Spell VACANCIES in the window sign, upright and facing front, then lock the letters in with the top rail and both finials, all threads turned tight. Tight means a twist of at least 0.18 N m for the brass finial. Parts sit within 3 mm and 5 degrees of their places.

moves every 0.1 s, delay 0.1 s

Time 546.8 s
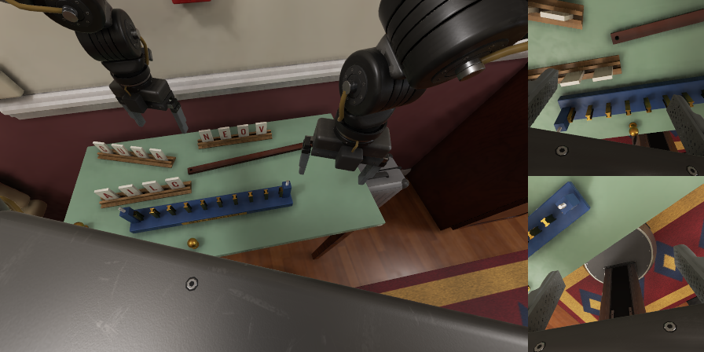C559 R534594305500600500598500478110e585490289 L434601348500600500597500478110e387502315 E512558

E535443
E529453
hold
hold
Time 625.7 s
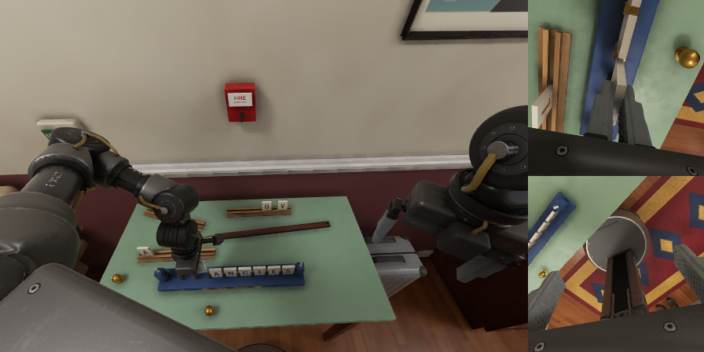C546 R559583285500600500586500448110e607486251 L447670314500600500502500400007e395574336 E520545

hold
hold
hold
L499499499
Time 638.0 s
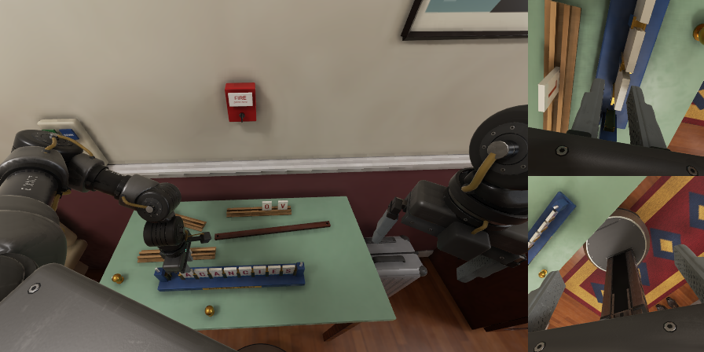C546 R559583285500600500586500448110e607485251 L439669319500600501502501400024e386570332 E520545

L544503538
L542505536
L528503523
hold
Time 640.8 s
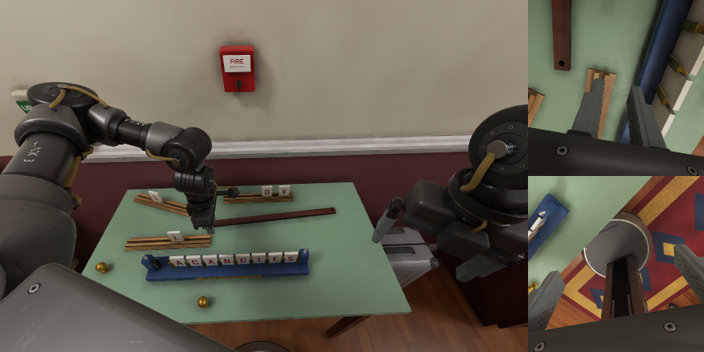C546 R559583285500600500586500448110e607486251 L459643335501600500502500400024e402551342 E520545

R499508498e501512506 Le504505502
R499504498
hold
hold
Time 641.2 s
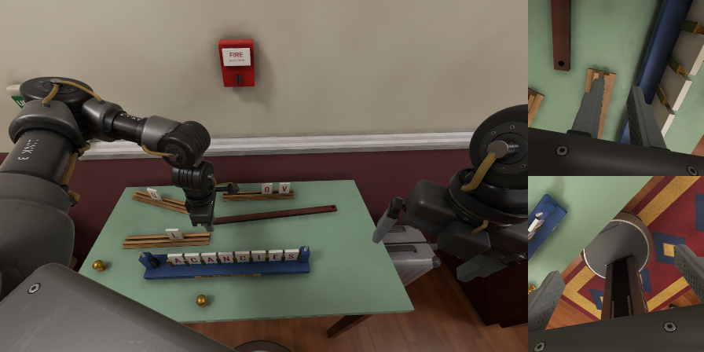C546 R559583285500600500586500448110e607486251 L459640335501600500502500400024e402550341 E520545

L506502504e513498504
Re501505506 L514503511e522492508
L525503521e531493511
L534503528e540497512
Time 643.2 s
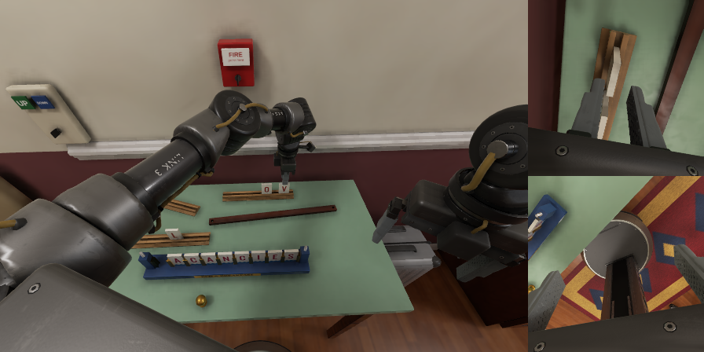C546 R559583285500600500586500448110e607485251 L519646387499600499502499400024e480556338 E520545

L495501495
hold
hold
hold
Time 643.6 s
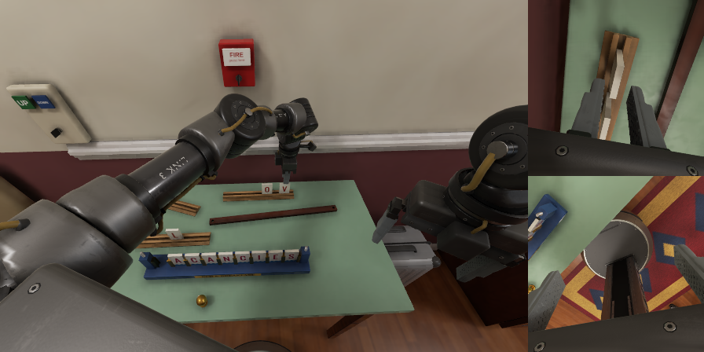C546 R559583285500600500586500448110e607486251 L520647387499600499502499400024e483557337 E520545

hold
hold
L493501492
R499501499
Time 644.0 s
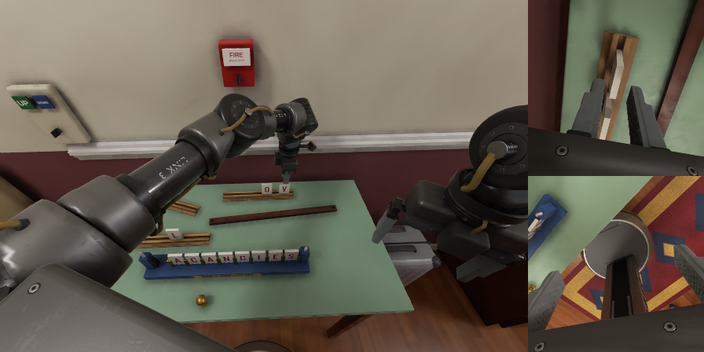C546 R559583285500600500586500448110e607486251 L520646388499600499502499400024e483557337 E520545

hold
L495501493
hold
hold
L495510493
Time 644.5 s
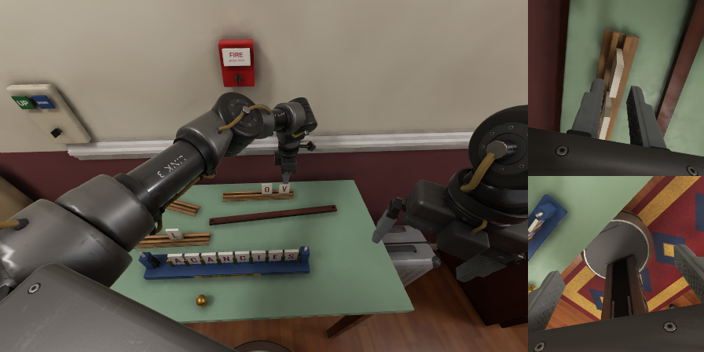C546 R559583285500600500586500448110e607486251 L520646387499600499502499400024e482557337 E520545

L495518493
L495524492
L495523493
L495519493e511523491
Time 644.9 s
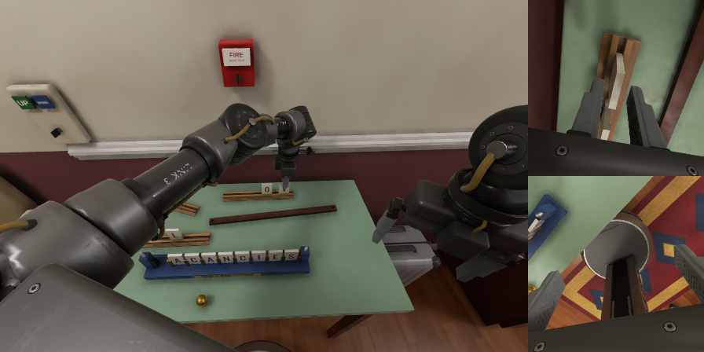C546 R559583285500600500586500448110e607486251 L520653387499600499502499400024e484561336 E520545

L496513492e508518492
L495506492
hold
hold
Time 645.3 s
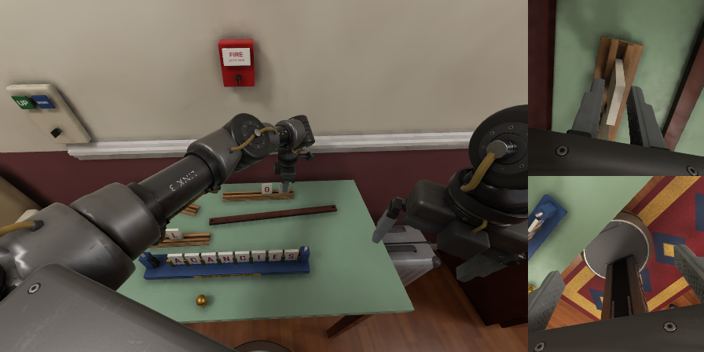C546 R559583285500600500586500448110e607486251 L520658387499600499502499400024e485566335 E520545

L494500493500499499476
hold
hold
L495500493
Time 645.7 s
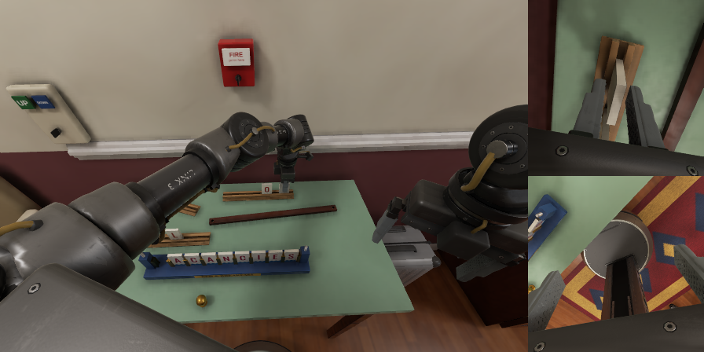C546 R559583285500600500586500448110e607486251 L520658387500600499502499400015e484565335 E520545

hold
hold
hold
hold
hold
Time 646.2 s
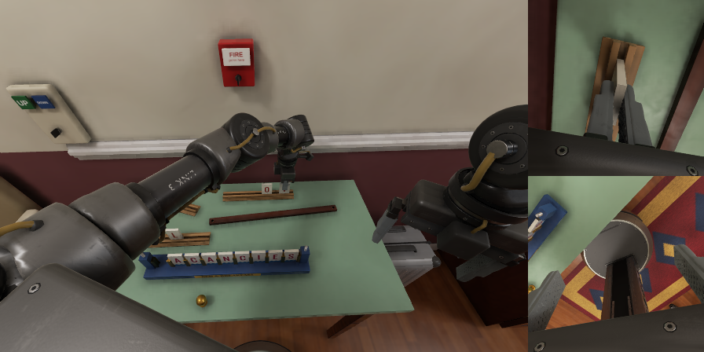C546 R559583285500600500586500448110e607486251 L520658387500600499502499400007e485566335 E520545

R499497498e501501506 L494496493e507506494
R499491498e501494506 L495490493e507500494
R499483498e501487506 L495482493e507492494
R498476498e501482505 L495476492e506485495
R498471498e501479503 L494470492e505480497
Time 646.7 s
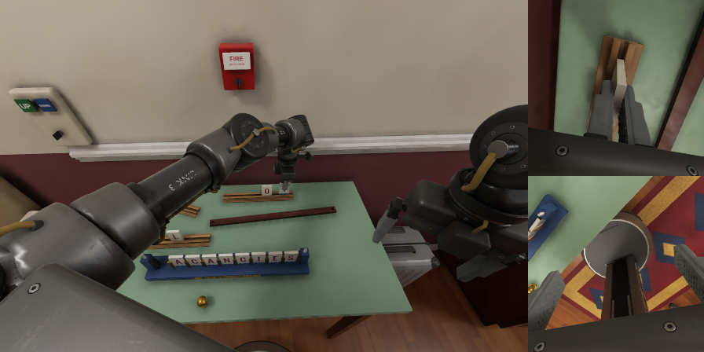C546 R559583285500600500586500448110e607485251 L520658387500600499502499400007e485566335 E520545

R498471498e501478503 L494470492e505480497
R499475498e501480505 L493475492e507485495
R499477499e500481506 L494477492e508486494
R499478499e500482507 L495477492e508486494
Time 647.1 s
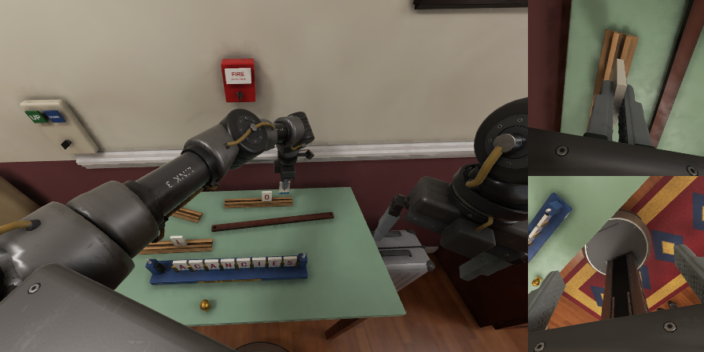C546 R559581285500600500586500448110e607485250 L520656387500600499502499400007e484564336 E520545

R499478498e500482507 L495477492e508486494
R499478497e501482507 L494477492e508487494
R498477498e501482507 L494477492e508487494
R498478498e500482508 L494478492e509488494
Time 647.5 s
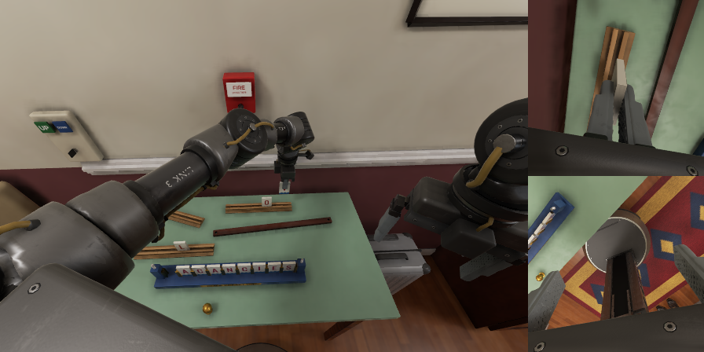C546 R559581285500600500586500448110e607485250 L520656387500600499502499400007e483564335 E520545

R498478499e500482508 L494478492e509487493
R499481498e501483509 L494480492e510490493
R499485499e501486510 L494485492e510494492
L494492492e509502492
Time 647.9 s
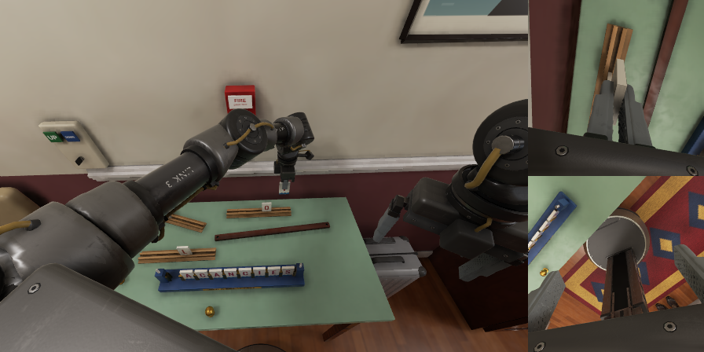C546 R559582285500600500586500448110e607485250 L520656387500600499502499400007e483564335 E520545

Le509509493
L495500492
hold
R499499498
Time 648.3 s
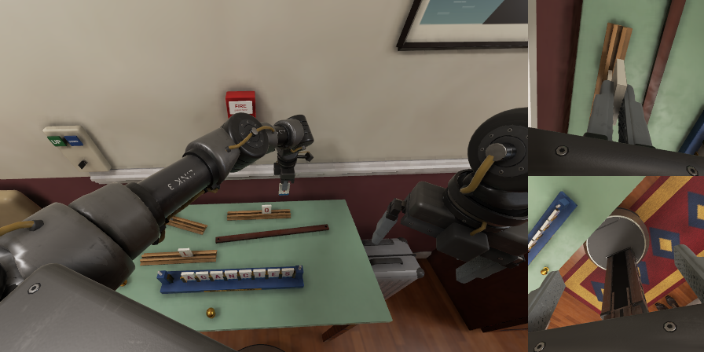C546 R559583285500600500586500448110e607486251 L520658387500600499502499400007e484566335 E520545

hold
L491500490
L487501487
L480503483e482505509
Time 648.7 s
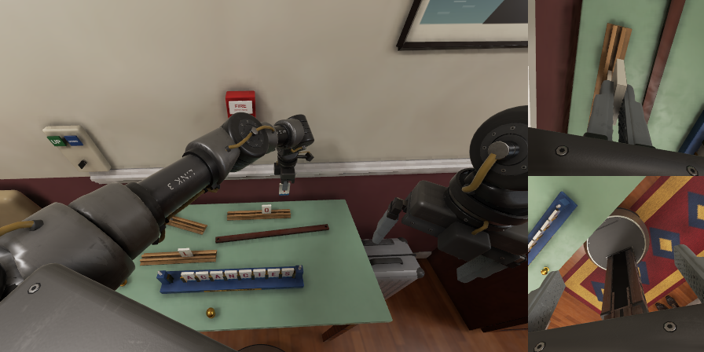C546 R559583285500600500586500448110e607486251 L520658387500600499502499400007e483565335 E520545

L473503478e468504515
L467502474e457503515
R497500498 L461501469500500500500
L458501465500501500500
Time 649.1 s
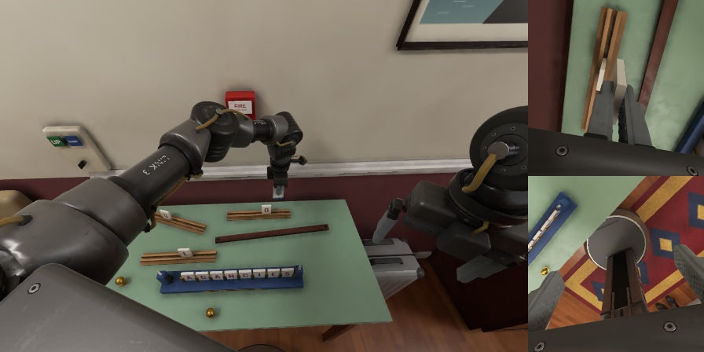C546 R559583285500600500586500448110e607486251 L512658381500600500503500400007e466563343 E520545

L455502462
L454502462
L453503462
L454503463
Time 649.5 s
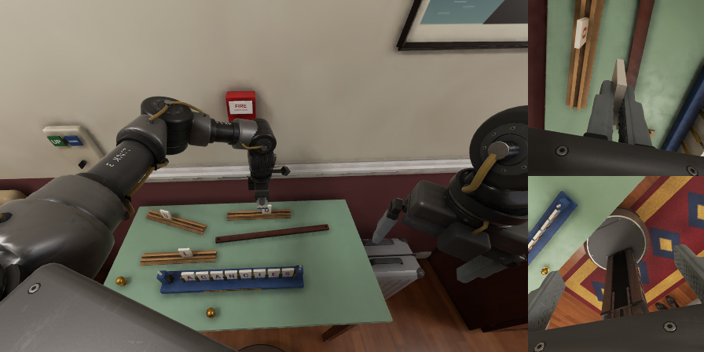C546 R559583285500600500586500448110e607486251 L495659369501600501502501400007e441563348 E520545

L454503463e459502496
L454503462e462499495
L454502462
L454502462
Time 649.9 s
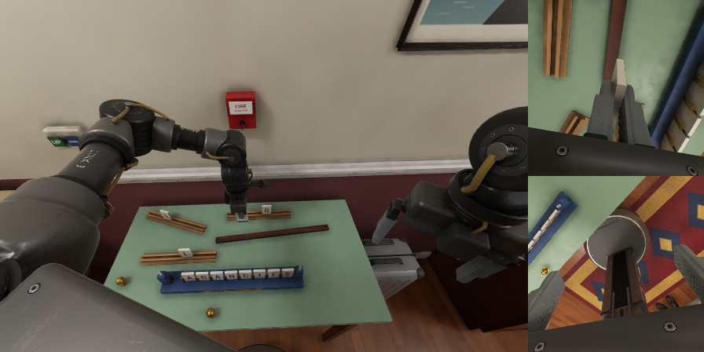C546 R559583285500600500586500448110e607486251 L477660355501600500502500400007e421563346 E520545

L454501463
L454503464
L453503464
L454503463
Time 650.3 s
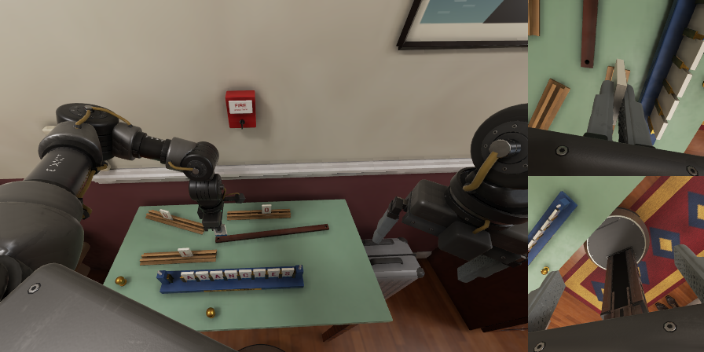C546 R559583285500600500586500448110e607485251 L458660341501600500502500400007e403563341 E520545

L455503463e461501479
L454503463e461499476
L454503463
L455504465
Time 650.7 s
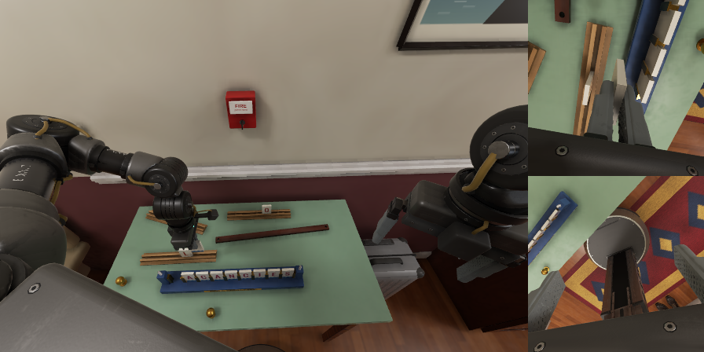C546 R559583285500600500586500448110e607485251 L440661327501600500502500400007e385564332 E520545

L461512469
L469521475
L481528484
L491528493
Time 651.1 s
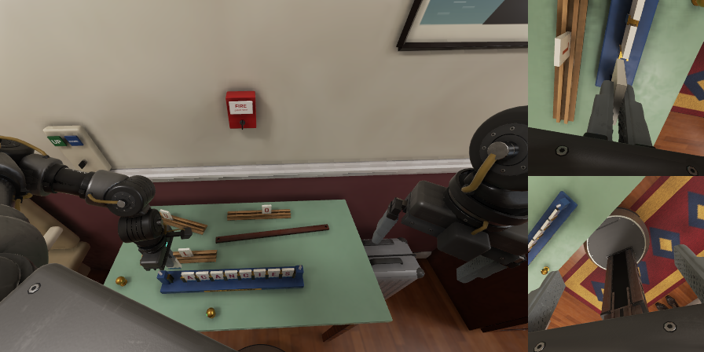C546 R559583285500600500586500448110e607486251 L425665316500600500502500400007e370566319 E520545

L498522498
L500513499
L501506499
hold
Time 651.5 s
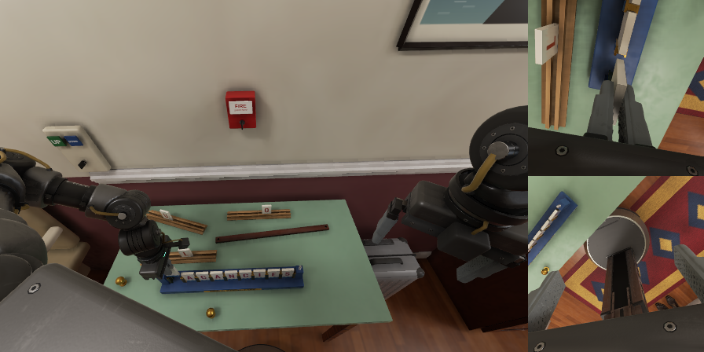C546 R559583285500600500586500448110e607485251 L422674314500600500502500400007e369570317 E520545

hold
hold
hold
hold
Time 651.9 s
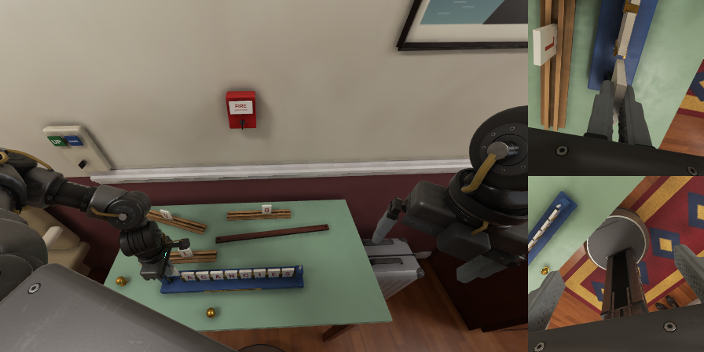C546 R559583285500600500586500448110e607486251 L422674314500600500502500400007e369571317 E520545

hold
L500501499
L501501499
hold
L500501499
hold
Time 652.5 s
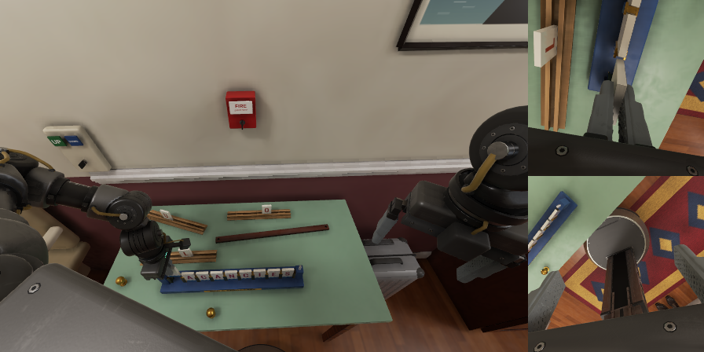C546 R559583285500600500586500448110e607486251 L423674314500600500502500400007e369571318 E520545

hold
L499503499
L498505499
L498506499
L499506499
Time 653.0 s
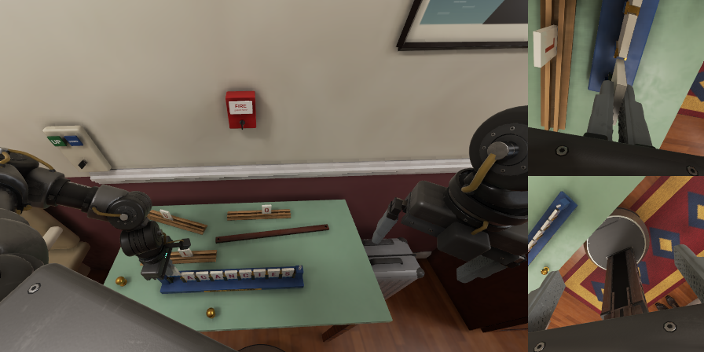C546 R559583285500600500586500448110e607486251 L422675314500600500502500400007e369571317 E520545

L500506498
L500505498
L500505498
hold
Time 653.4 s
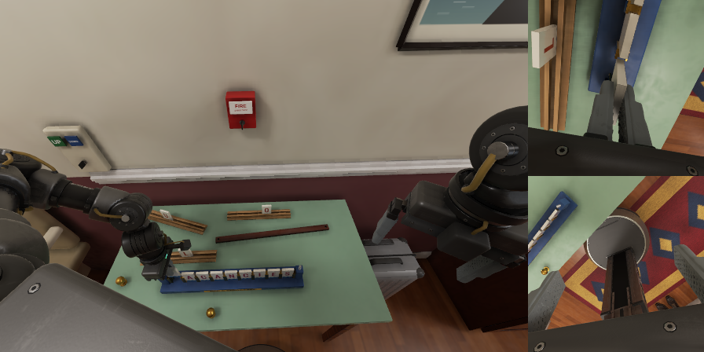C546 R559583285500600500586500448110e607486251 L422676315500600500502500400007e369572318 E520545

hold
L499500498
L499494498
L499492498
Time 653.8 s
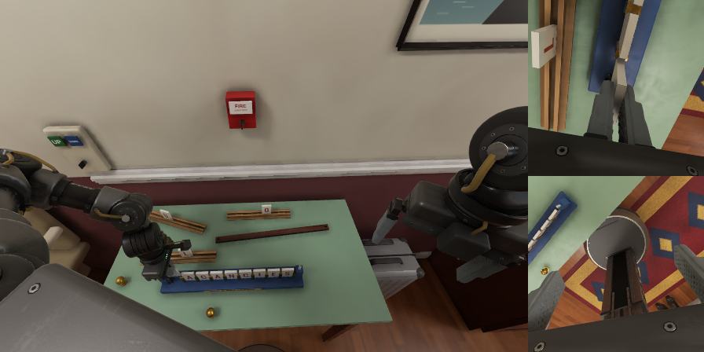C546 R559583285500600500586500448110e607486251 L422676315500600500502500400007e369572318 E520545

L500493499
L500499499
L500503499
hold
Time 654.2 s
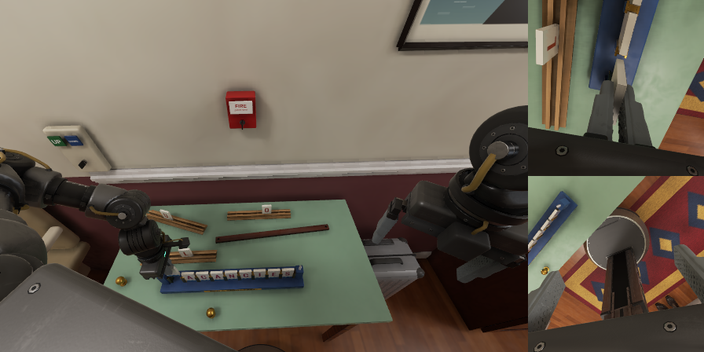C546 R559583285500600500586500448110e607485251 L422674315500600500502500400007e369570317 E520545

L499503499
hold
hold
hold
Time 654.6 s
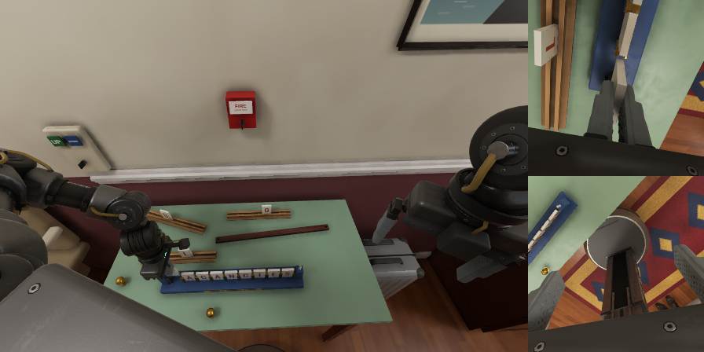C546 R559583285500600500586500448110e607485251 L422675314500600500502500400007e369571317 E520545

L501502498
L502503498
L502505499
L501506499
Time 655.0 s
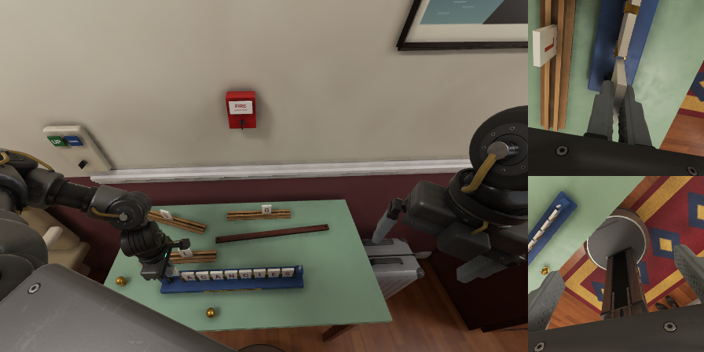C546 R559583285500600500586500448110e607486251 L423675314500600500502500400007e369571317 E520545

L500506499e509501509
L499506498
hold
hold
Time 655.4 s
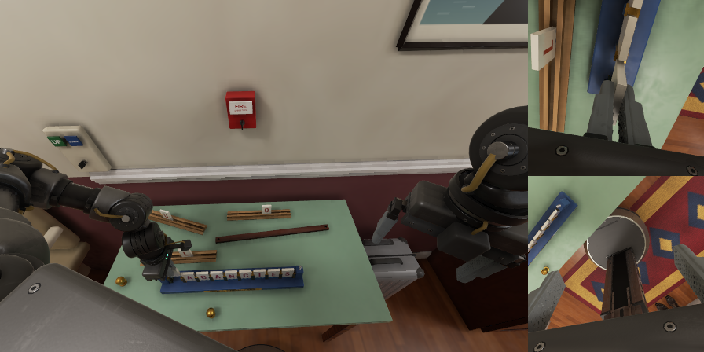C546 R559583285500600500586500448110e607486251 L423676314500600500502500400007e370571318 E520545

hold
hold
hold
L500509499501500499500
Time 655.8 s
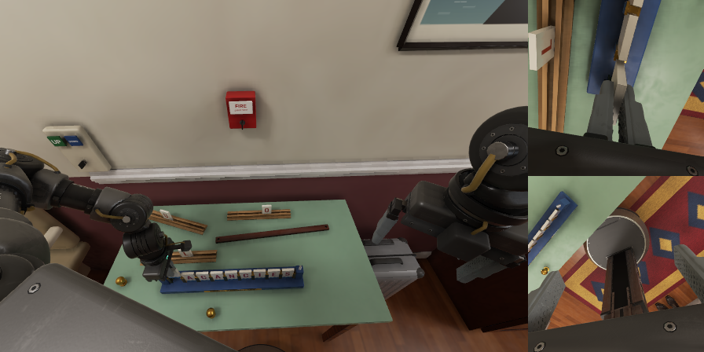C546 R559583285500600500586500448110e607486251 L423677314500600500502500400007e370572318 E520545

L500517499501500498500
L500522498500500497500
L500521499
L500517499
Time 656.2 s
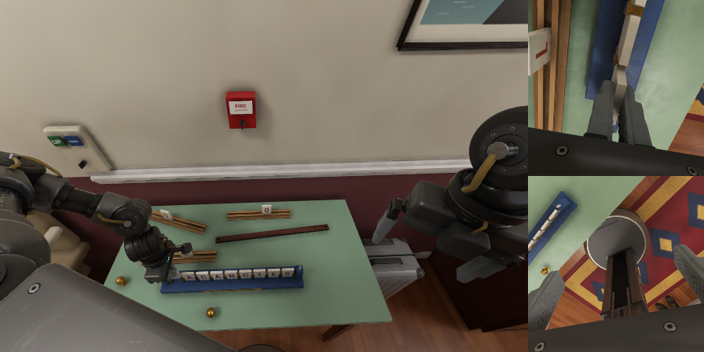C546 R559583285500600500586500448110e607486251 L423682314502600500502500400007e370574317 E520545

L501511499500500500517
L501506498
hold
hold
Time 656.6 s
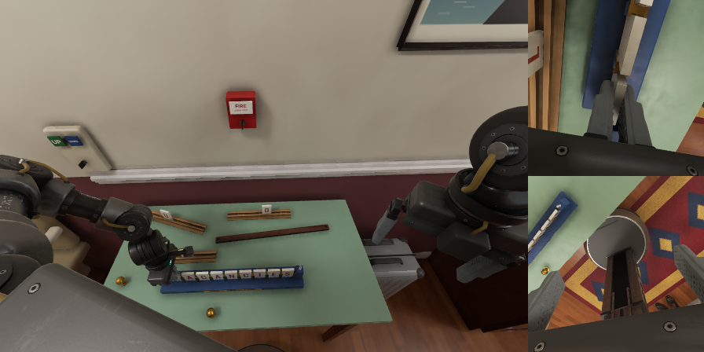C546 R559583285500600500586500448110e607486251 L423687314502600500502500400007e371577318 E520545

L499501499
hold
hold
hold
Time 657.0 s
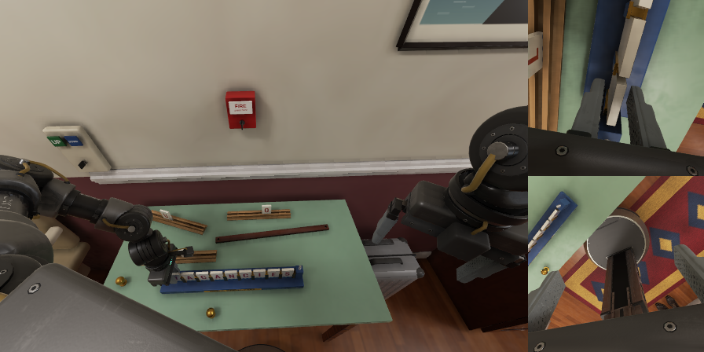C546 R559583285500600500586500448110e607486251 L423687314502600500502500400024e371577317 E520545

hold
L500487499
L502474500
L513467507
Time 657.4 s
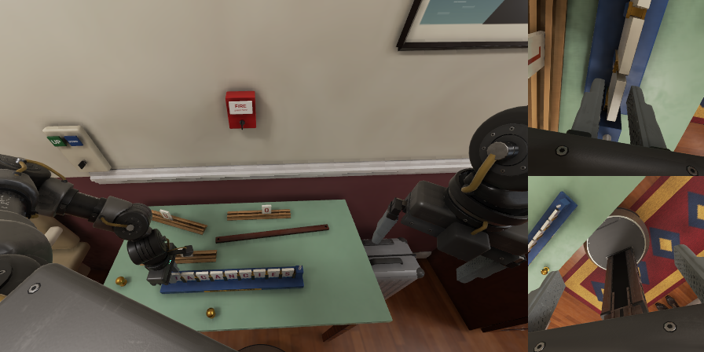C546 R559583285500600500586500448110e607486251 L423684314503600500502500400024e371576317 E520545

L526472514500500500503e527490528
L539487522500499501500e544498541
L546502525500499501505
L551510528500498501500
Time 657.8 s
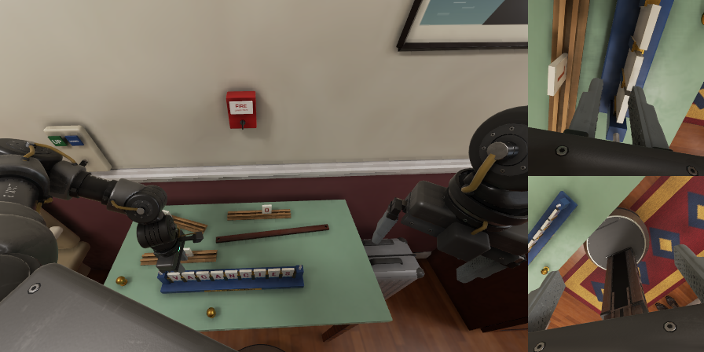C546 R559583285500600500586500448110e607486251 L434675321502600500503500400029e377572324 E520545

L551511527
L550511527
L549511526501499500505
L549511526501498500500e559507521
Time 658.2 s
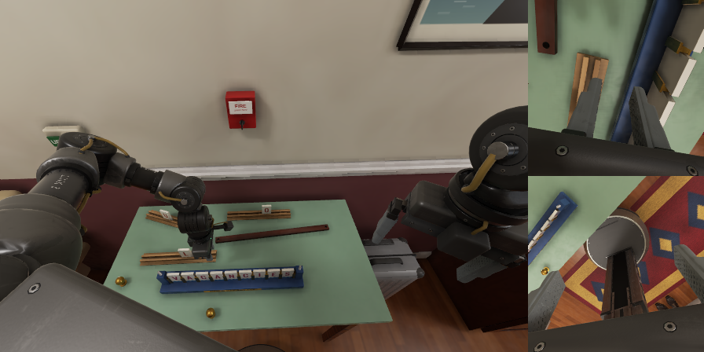C546 R559583285500600500586500448110e607485251 L454680331502600500505499400034e397577336 E520545

L550511527500498500500e558508517
L550511528e558508513
L550511527500499501504
L549510527501498501500
